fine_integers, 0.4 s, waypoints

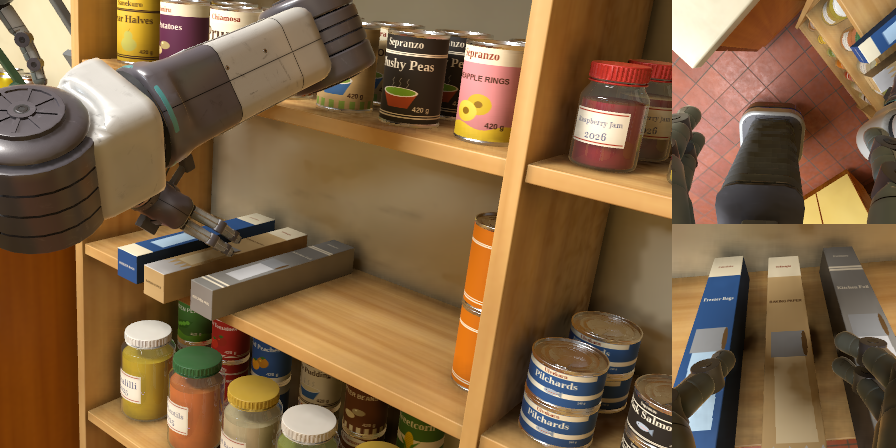R 635 -369 880, 56 -59 -59, -73 -68 0, 80, tips 0 -49 145, 12 48 147, -12 48 147. L 562 -63 1123, 0 0 -100, 0 -100 0, 126, tips 0 75 145, 12 -74 147, -12 -74 147. Camera -490 -424 1279, 94 -12 -31, -10 -99 9
63487,-36930,88030,23086,-10047,11813,7995,0,-4892,14524,1152,4846,14651,-1151,4780,14681,56165,-6287,112267,-31399,-3,12,12610,0,7514,14544,1151,-7403,14656,-1152,-7403,14656

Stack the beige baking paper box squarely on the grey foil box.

63571,-36974,87838,23087,-10036,11860,7859,0,-4653,14524,1152,4578,14651,-1151,4547,14681,56201,-6231,112227,-31412,-6,6,12610,0,7514,14544,1151,-7403,14656,-1152,-7403,14656
